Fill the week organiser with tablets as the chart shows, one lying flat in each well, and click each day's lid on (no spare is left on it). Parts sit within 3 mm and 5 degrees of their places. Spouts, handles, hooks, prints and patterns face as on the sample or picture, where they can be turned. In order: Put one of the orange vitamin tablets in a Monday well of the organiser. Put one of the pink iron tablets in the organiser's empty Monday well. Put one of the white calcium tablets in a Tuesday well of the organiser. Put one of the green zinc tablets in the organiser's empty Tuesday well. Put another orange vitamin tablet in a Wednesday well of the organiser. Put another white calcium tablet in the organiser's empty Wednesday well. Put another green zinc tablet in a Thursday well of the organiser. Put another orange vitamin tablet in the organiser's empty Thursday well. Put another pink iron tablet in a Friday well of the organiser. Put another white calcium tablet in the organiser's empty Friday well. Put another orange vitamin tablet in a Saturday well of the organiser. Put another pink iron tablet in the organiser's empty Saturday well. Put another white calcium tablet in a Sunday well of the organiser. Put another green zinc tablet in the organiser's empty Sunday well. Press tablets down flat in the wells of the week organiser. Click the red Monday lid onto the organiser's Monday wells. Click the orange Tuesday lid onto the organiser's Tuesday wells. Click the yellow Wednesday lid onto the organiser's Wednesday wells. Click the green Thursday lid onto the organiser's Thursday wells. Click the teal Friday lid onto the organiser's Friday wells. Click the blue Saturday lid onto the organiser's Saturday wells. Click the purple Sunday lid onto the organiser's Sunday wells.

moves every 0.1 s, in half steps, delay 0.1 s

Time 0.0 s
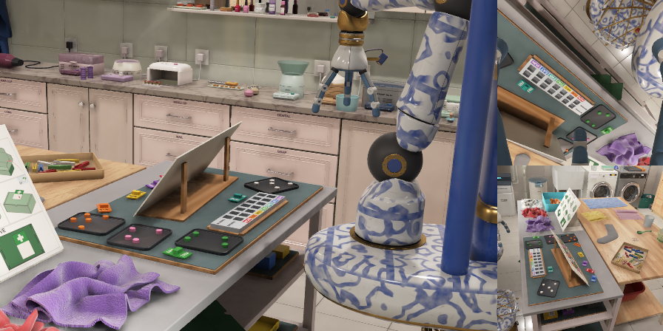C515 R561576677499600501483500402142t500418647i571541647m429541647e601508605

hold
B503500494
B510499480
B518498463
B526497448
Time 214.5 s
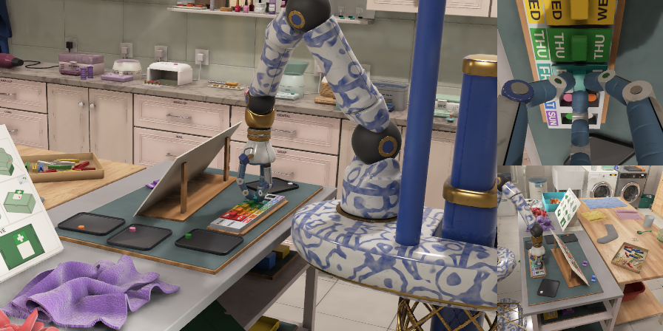C515 R510639691500600500443500582009t500486646i511506646m491505645e531518639

R500514500
R500516500t500520489i475486483m522487483
R500520500
R500522500
hold
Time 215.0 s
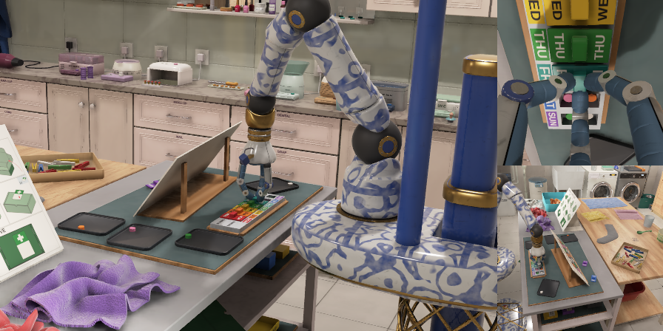C515 R510639691500600499443500582009t500486646i511507645m491505645e531518640

hold
R499514502t500510495i487492493m512493493
R499506502t500501500i499500500m501500500
R500502500t500499500i501501500m499501500
R500502500t500499500i501501500m499501500
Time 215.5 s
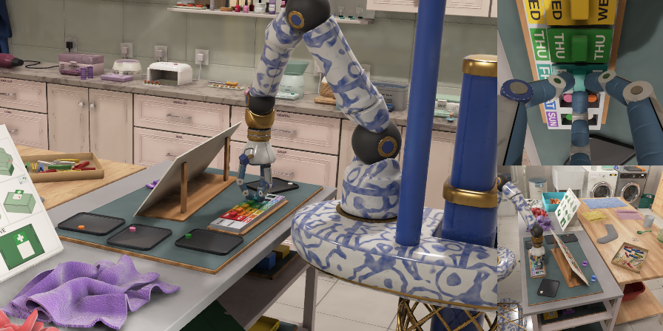C515 R510639691500600499443501582010t500485646i511507646m490506646e531518640

Rt500498500i501501500m498501500
R500500500t500497500i502501500m498501500
R500492500t500494500i506503500m493504500
R500482500t500493501i508503501m493504501
R500472500t500497501i505502501
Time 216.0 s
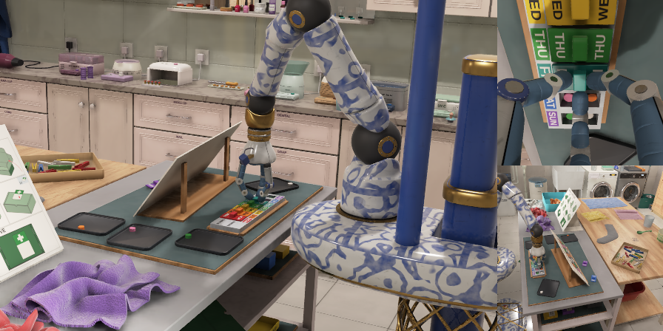C515 R510639691500600500443500582018t500481646i514509645m487508645e532518639

R500470500
R500476500
R500484500
R500492500
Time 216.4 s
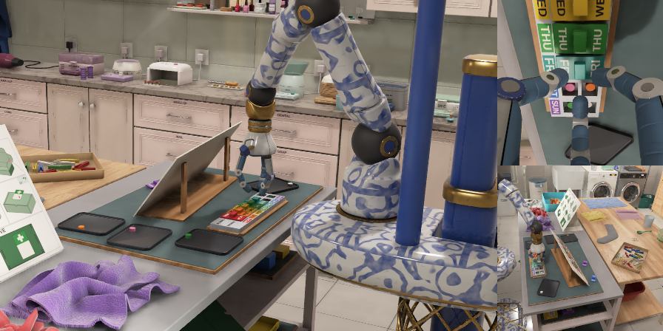C515 R510633691500600500443500582027t500478647i519511646m482511646e536515638

hold
hold
B500499500
B500493500
B500480500
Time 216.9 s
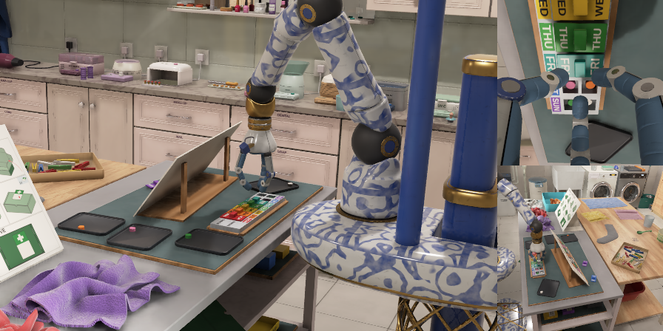C515 R510632691500600500443500582027t500478647i519511646m482511646e537515638

B500467500
B500457500
B500452500
B500452500
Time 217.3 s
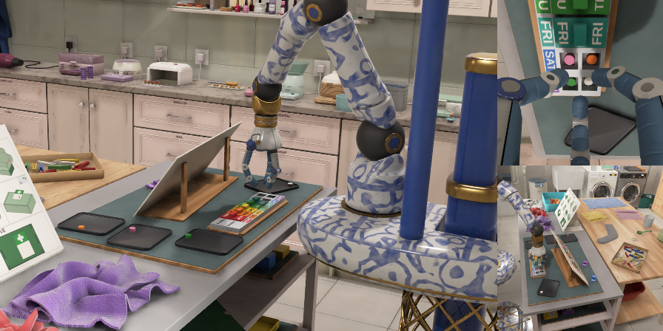C515 R515632702500600500443500582027t500478647i519511646m482511646e542515649

B500458500
B500467500
B500480500
hold
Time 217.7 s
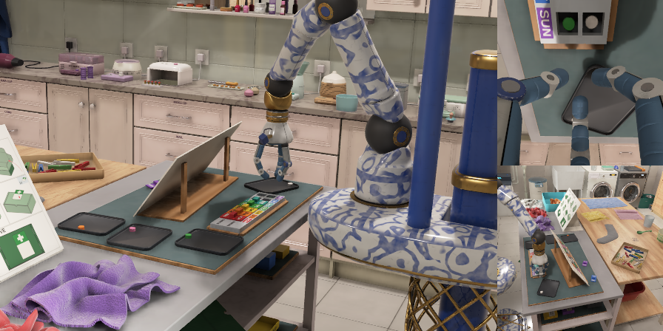C515 R523632719500600500443500582027t500478647i519511646m482511646e550515665

hold
hold
hold
hold
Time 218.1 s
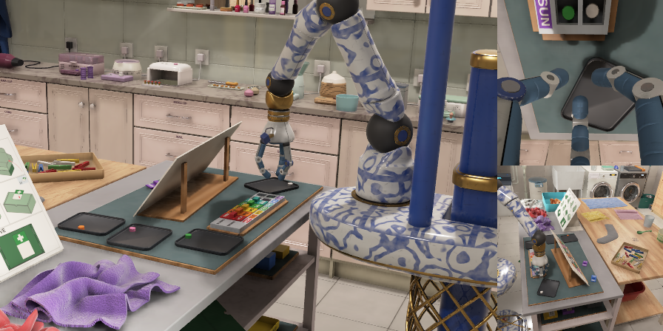C515 R524632720500600500443500582027t500478647i519511646m482511646e551515667

hold
R499482502500498500500
R495460506500494500500
R479434514500486500500
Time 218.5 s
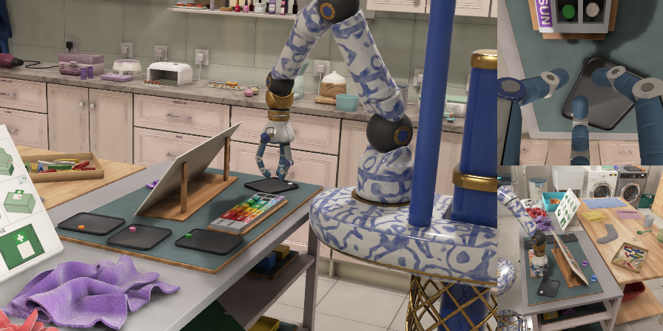C515 R524631721500600500443500582027t500478647i519511646m482511646e552514667

R462418525500476500500
R451410533500470500500
R444410539500468500500e491502509
R438414542500470500500
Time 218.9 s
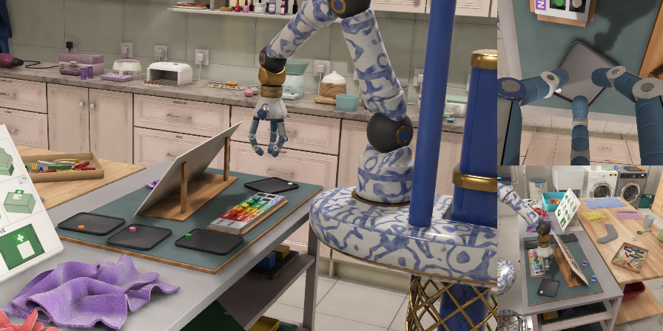C515 R517615725500600500431500572027t500478647i519511646m482511646e558512668

R431422546500470500500
R424434551500468500500
R417448556500468500500
R409470559499468502500
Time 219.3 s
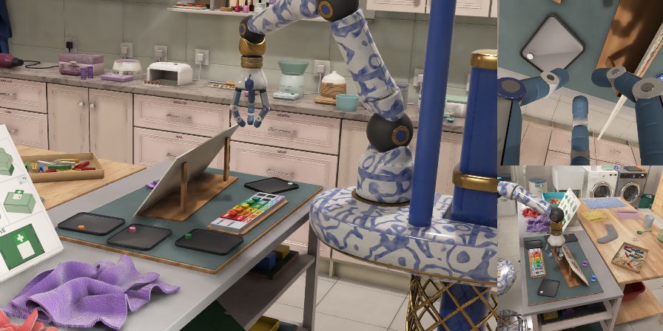C515 R505599733500600500418500557027t500478647i519511646m482511646e549515672

R407492562499468502500e421560558
R409516563499468502500e422570563
R411538560501468503500
R418560555501468503500
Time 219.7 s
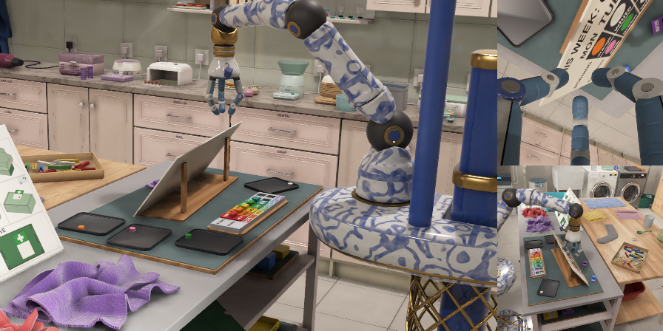C515 R483595747501600500406501534027t500478647i519511646m482511646e533527684

R427578550501468503500
R437590544498468504500
R444594539498468504500
R450596535501470503500
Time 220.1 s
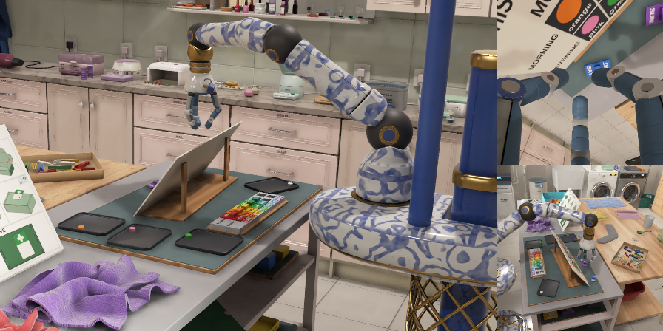C515 R469607757501600500401501514027t500478647i519511646m482511646e522544698

R454594533501470503500
R461582527501474503500
R468568522501480503500
R479550514499488502500
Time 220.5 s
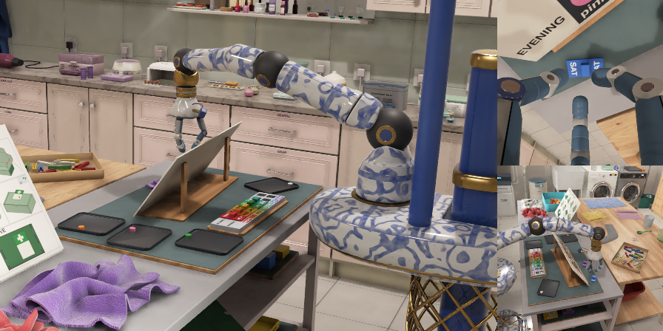C515 R458628764501600500401501490027t500478647i519511646m482511646e517561709

R489534508499494502500
R496518503
R500506500501498503500
hold
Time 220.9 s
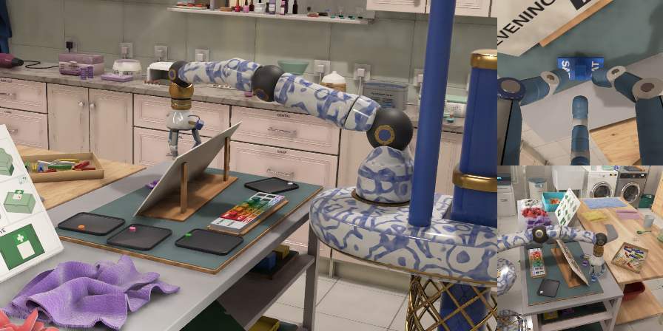C515 R455636766501600500401501484027t500478647i519511646m482511646e517569714

R500498500
R500500500
R499510502
R497522501
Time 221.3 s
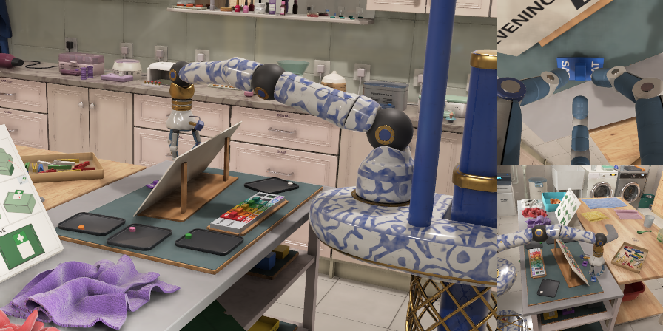C515 R455636766500600500401500483027t500478647i519511646m482511646e517568713

R499528502
R500526500
R500518500
R500512500
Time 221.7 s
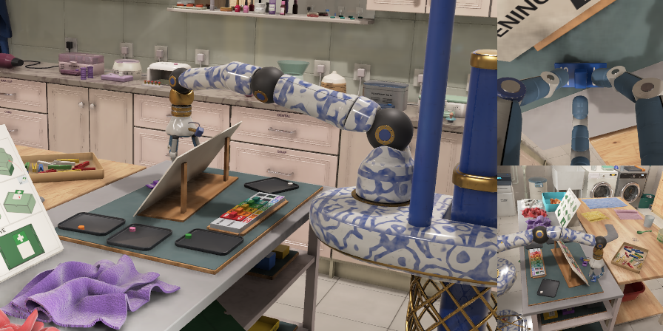C515 R455641766500600500401500483027t500478647i519511646m482511646e516571713

R500506500
hold
hold
R500500500t500505500i496498500m504498500
hold
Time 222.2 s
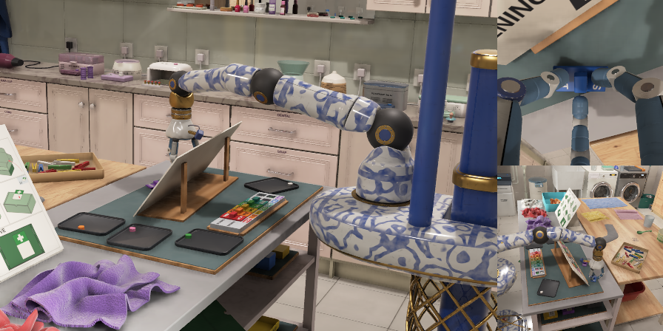C515 R455643766500600501401500483027t500478647i519511646m482511646e516571713

Rt500506500i496498500m504497500
Rt500506500i496498500m504497500
Rt500505500i496498500m504497500
R498496499t500506500i496497500m504498500
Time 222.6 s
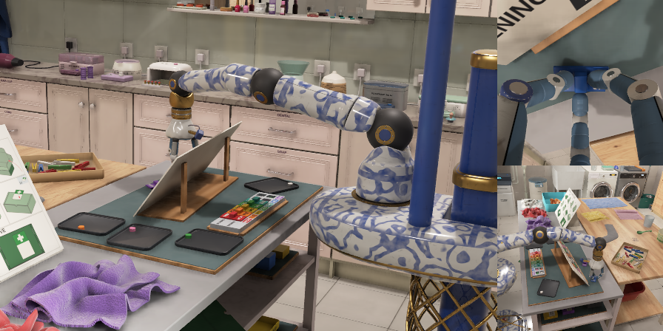C515 R455643766500600501401500483017t500484647i515509647m486508647e516571713

R498480499t500505498i495497498m505497498
R504460497t500512493i485491491m515492491
R514434485500510500500t500519488i477486483m523487483e501448471
R527416469498520499500t500515492i481488488m518489488e504422448
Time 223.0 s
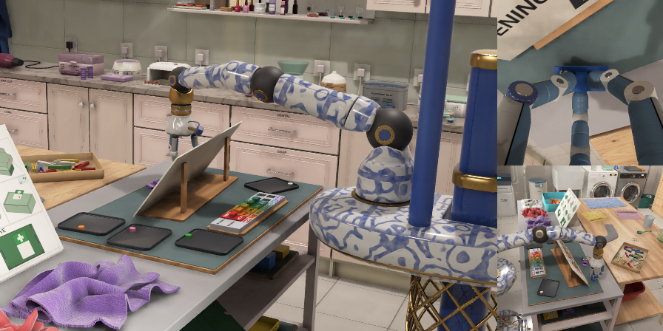C515 R455638766500600500401500483012t500487647i513508647m488507647e517569713

R537406454498526499500t500515492i481488487m518489488
R545408447501526498500t500516490i479486485m520488486
R550412442501526498500t500519489i477485483m522487484
R551414441499526497500t500520488i476484482m523487483
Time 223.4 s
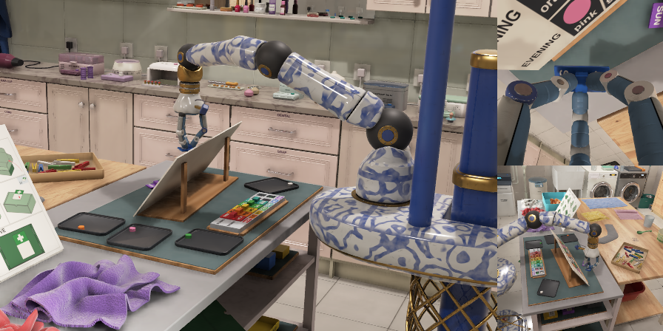C515 R462620758499600500400499500010t500488646i512508646m489506645e519549699

R551414441499528497500
R553414442499528497500e544434437
R553414442499526497500e547440439
R554418438499526497500
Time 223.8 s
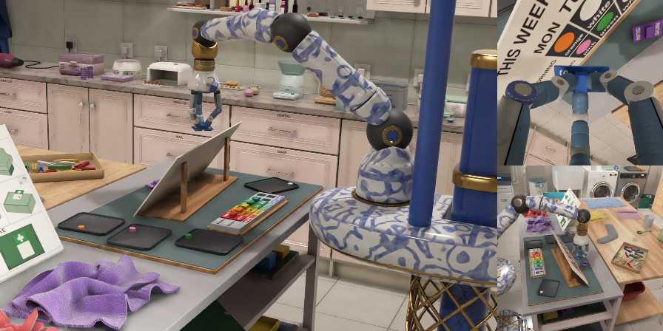C515 R473602745499600500402499520010t500488646i512508646m490506645e528532685

R559426434499528497500
R562436428499528497500
R565466426499528497500
R567500422501526498500e586456452
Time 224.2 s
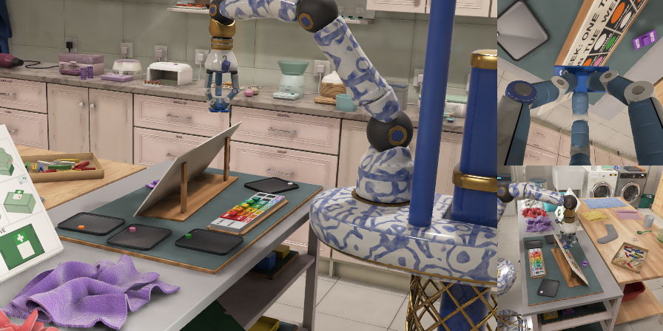C515 R483588733499600500407499537009t500488646i512508646m490506645e543519673

R564540427499526497500
R555570436499528497500
R545588447500528496500i476483481m520489486
R541594451501526498500
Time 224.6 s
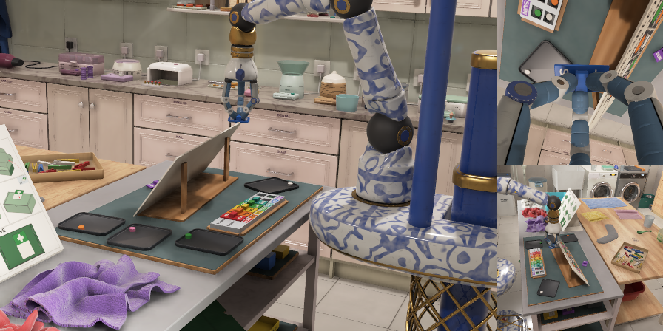C515 R497591717499600500416499554008t500488646i512508646m491505644e559511665

R540596453500526500500e507500477
R539596455500526500500
R534596459500526500500i477482481
R531592462498524499500
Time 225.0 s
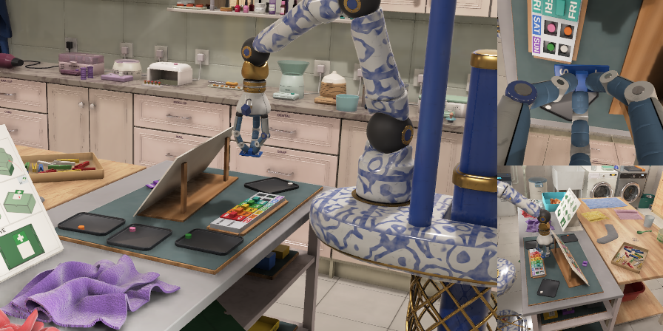C515 R507614706499600500430499572008t500488646i512508646m491505644e562511661

R524580472498520499500
R517568480500516500500
R510548489500510500500
R502530496
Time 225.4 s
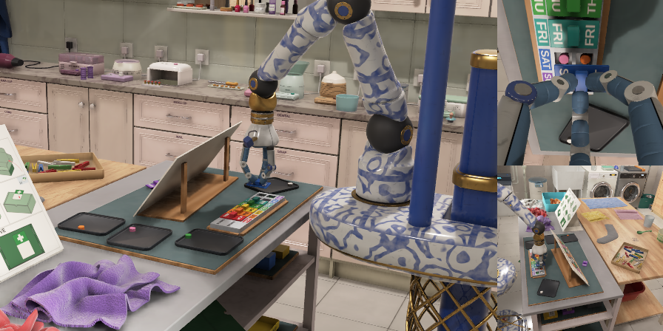C515 R512632700500600500442500582008t500488646i512508646m491505644e555514657

R498516499
Ri478481481m519489487
hold
hold
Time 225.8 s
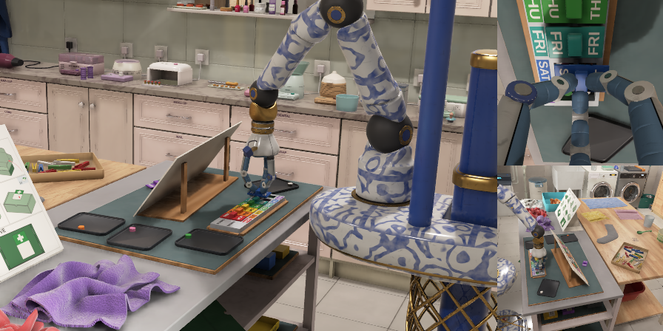C515 R513636699500600500444500583008t500488646i512508646m491505644e552516657

R505504498500498500500
R511508497
R508510497
R503510499
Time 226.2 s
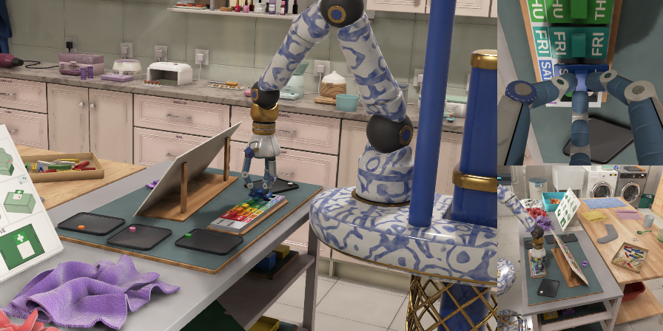C515 R514637699500600500443500582008t500488646i512508646m491505644e552516657

R500508500
R500506500
R500506500t501520488i478480481m518490488
R500508500
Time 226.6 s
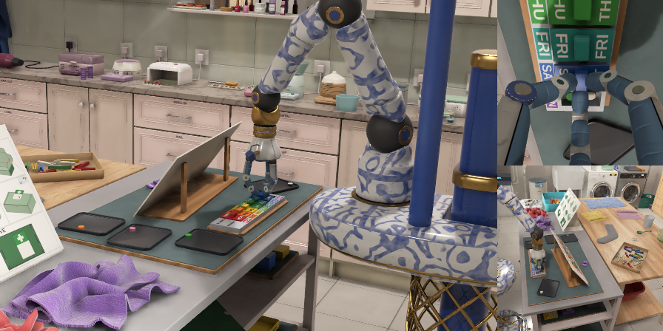C515 R514639699500600500443500582008t500488646i512508646m491505644e551516657

R500510500
R500512500
R500514500
R500516500i476486483m522487483
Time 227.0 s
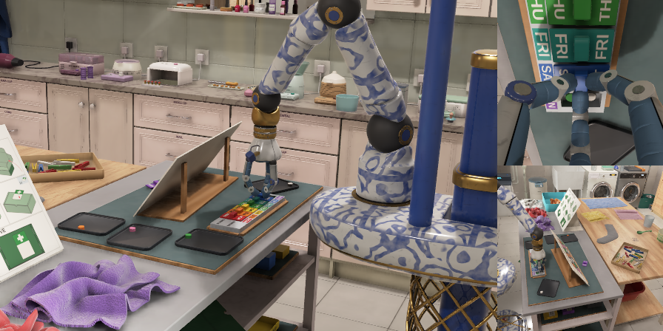C515 R514639699500600500443500582008t500488646i512508645m491506645e550516658

R500520500
R498522499
R497520501
hold
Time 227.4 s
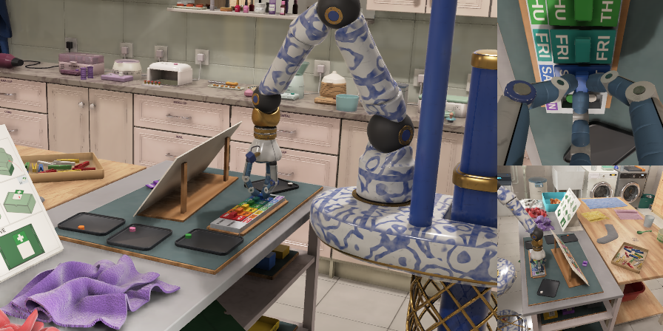C515 R514640699500600499443500582008t500489645i511509645m491506645e550517658

R497520501502500501500
hold
hold
R497512501t500514493i482488489m517490489
R497506501t500505498i493496497m506496497
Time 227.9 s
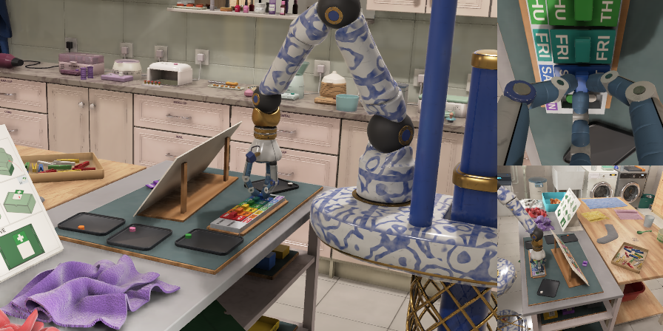C515 R514640699500600499443500582008t500489645i511509645m491506645e550517658

R499504502t500499500i501500500m500501500
R500502500t500499500i501501500m499501500
R498502499t500499500i501501500m499501500
R498500499t500498500i502501500m498501500
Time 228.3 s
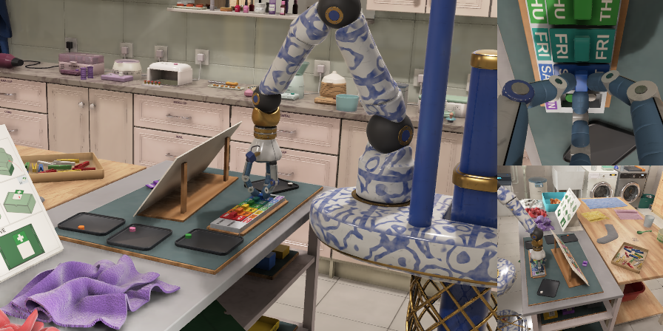C515 R514639699500600500443500582011t500487645i513509645m490506645e551516658

R497484501500498500500t500494500i505502500m494503500e508498493
R494464504500492500500t500492501i506502501m493504501
R484440510500478500500i504501501
R469420516500464500500i502500501
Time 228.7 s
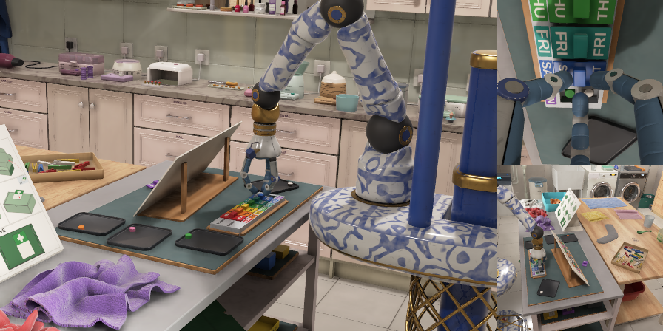C515 R513636699500600500441500581022t500481646i517511645m485509645e553515657

R459410519501454498500m498501501
R453408521501450498500
R450408524500450500500e510494516
R444410525500450500500
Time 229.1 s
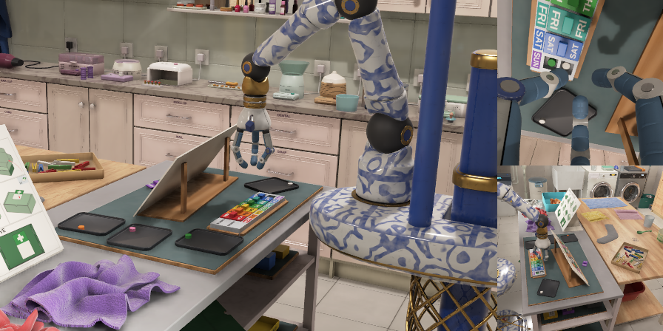C515 R505618702500600500419500559028t500478647i519511646m482511647e560511662

R437416526500450500500
R431424530500452500500
R421440536500450500500
R410456539499450502500
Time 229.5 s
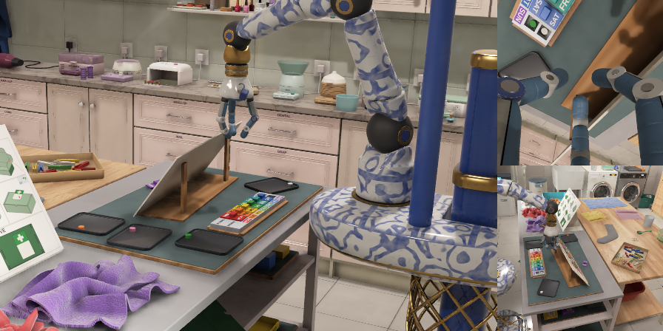C515 R494601707500600500405500530028t500478647i519511646m481511647e556513664

R405480541499456502500
R404502543499462502500
R405528541499478502500e408568534
R410550539499492502500
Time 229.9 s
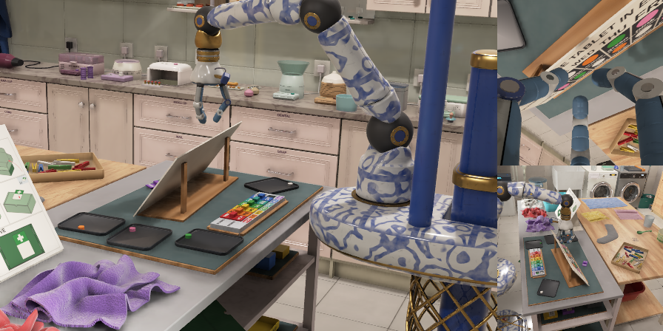C515 R476594715500600500400500497028t500478647i519511646m481511647e539522670

R420568533
R430578531
R438586529
R444594525
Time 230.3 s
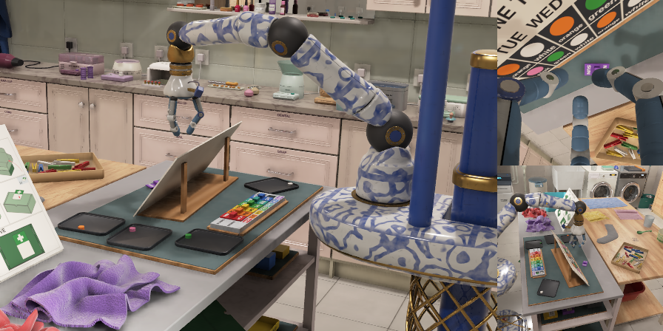C515 R456606723501600500400501490028t500478647i519511646m481511647e523538678

R450594524
R453588521
R460576516
R471562512
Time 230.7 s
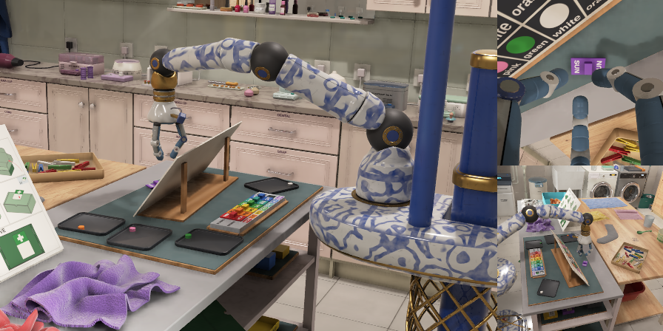C515 R445625728501600500400501490028t500478647i519511646m481511647e514554686

R482544509
R490530506
R496514503
hold
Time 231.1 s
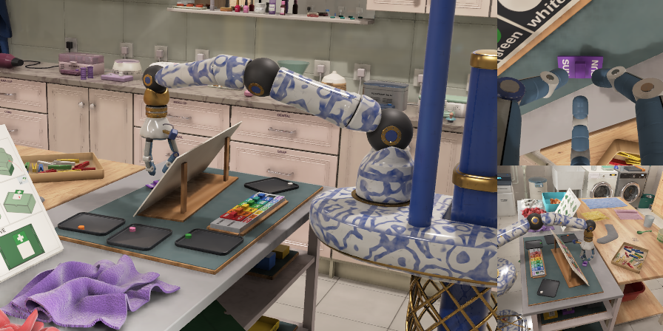C515 R441635730500600500400500490028t500478647i519511646m481511647e511562690

hold
R501512498
R501524498
R500528500500498500500
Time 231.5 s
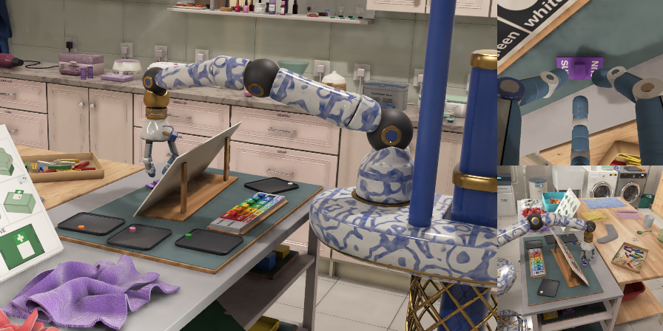C515 R441637730500600500400500490028t500478647i519511646m481511647e510563690

R500526500
R500520500
R500514500e495510493
hold
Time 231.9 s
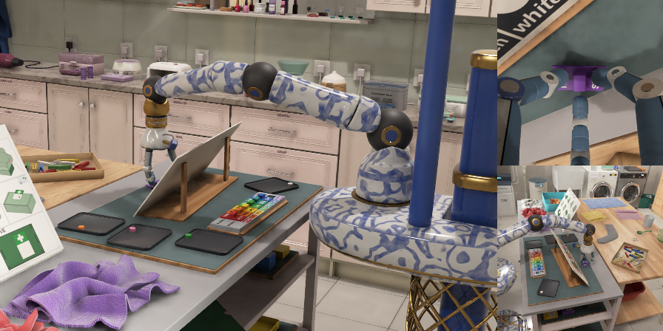C515 R441642730500600500401500490028t500478647i519511646m481511647e510565690

hold
hold
Rt500505500i496497500m504497500
R500500500
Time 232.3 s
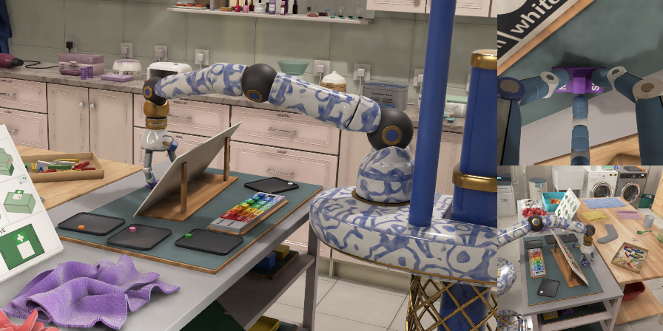C515 R441643730500600500401500489028t500478646i519511646m481511647e509565689

Rt500505500m505497500
Rt500505500i496497500m505497500
Rt500505500i496498500m505497500
R500498500t500500499i496498500m501500499
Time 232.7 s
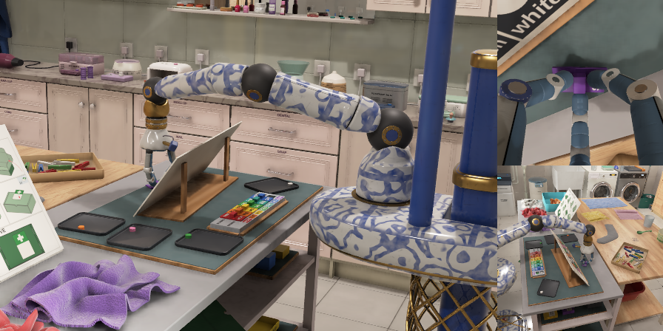C515 R441643730500600500401500490016t500484647i514508647m486508647e509565689

R500484500t500501500i499500500m503498499
R503462499500502500500t500509496i490494494m512493493
R518434496500510500500t500518492i481489488m521488487
R534418491500518500500t500522487i475485481m526485481
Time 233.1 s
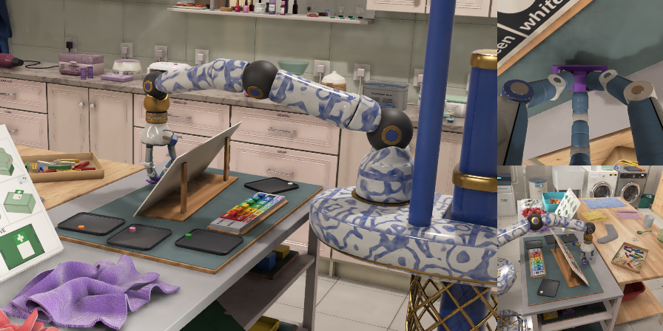C515 R441637730500600500400500491011t500485647i512507646m489507646e510563689

R548408484500522500500m524486483
R557408480501524498500t500520488m523486483
R563410478501526498500i477484482m522486483
R565412479499526497500e547430457
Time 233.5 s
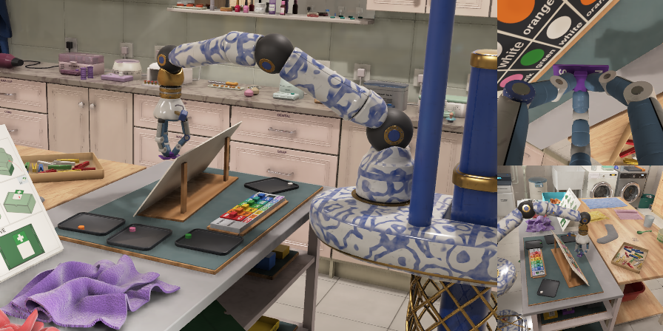C515 R450621727499600500400499505009t500487646i511508645m491506646e517546681

R566414480499526497500e550436460
R567414478501526498500e556438466
R569414479501526498500e561440469
R572416478499526497500e562444471
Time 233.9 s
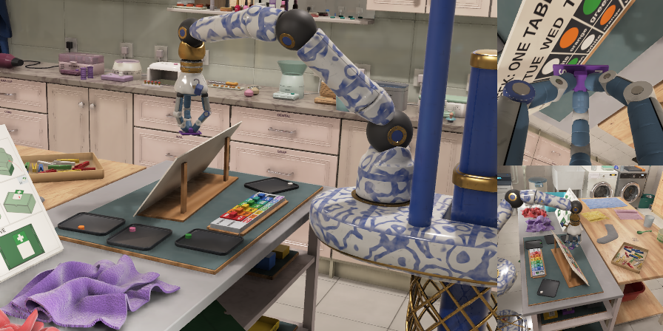C515 R466600722499600501404499526009t500487646i511507645m491506645e528531673

R577424477499526497500
R583436475499526497500
R591468472501526498500
R592506473501526498500i477483482m522486484
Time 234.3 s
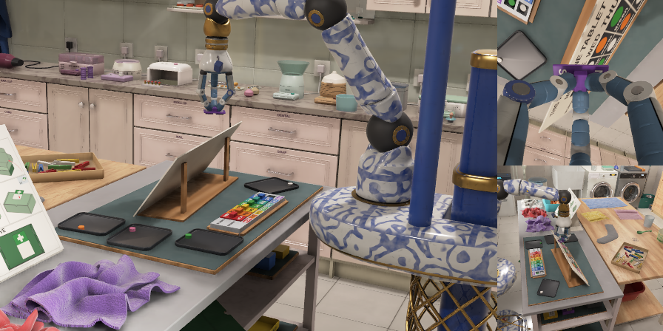C515 R482585717499600500410499544009t500487646i511507645m491506645e544518667

R583546473499524497500e572470487
R570574478500524496500
R559588481500526496500
R554592483501526498500
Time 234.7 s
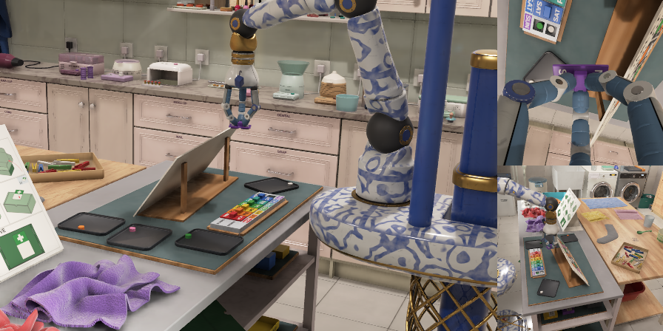C515 R499597712500600500420500560009t500487646i511507645m491506645e560511664

R548596484500526500500
R547596484500524500500i477482481m521486484e487506486
R545594487500524500500e475512483
R540590487500524500500
